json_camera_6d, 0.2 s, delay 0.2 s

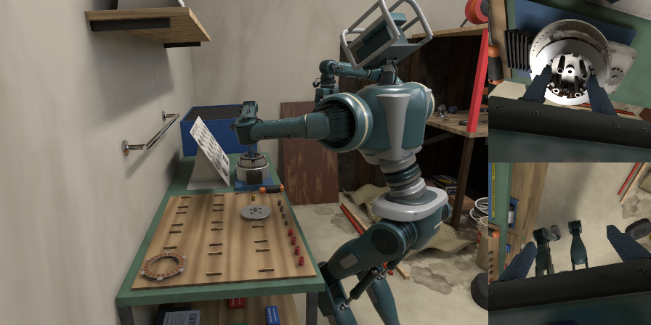R 380 -223 1456, 4 95 30, 79 -22 58, 110. L 35 -41 1448, 5 95 29, -5 -29 96, 56. Base. Camera 536, -5 -95 -30
{"right": {"position": [0.380, -0.223, 1.456], "rotation": [-0.615, -0.214, 0.759, 0.788, -0.221, 0.575], "gripper": 0.110}, "left": {"position": [0.035, -0.041, 1.448], "rotation": [-0.997, 0.063, -0.034, -0.051, -0.292, 0.955], "gripper": 0.056}, "base": [0.000, 0.000, 0.000]}

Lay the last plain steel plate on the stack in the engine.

{"right": {"position": [0.380, -0.223, 1.456], "rotation": [-0.615, -0.214, 0.759, 0.788, -0.221, 0.575], "gripper": 0.110}, "left": {"position": [0.035, -0.035, 1.451], "rotation": [-0.997, 0.063, -0.034, -0.051, -0.293, 0.955], "gripper": 0.060}, "base": [0.000, 0.000, 0.000]}
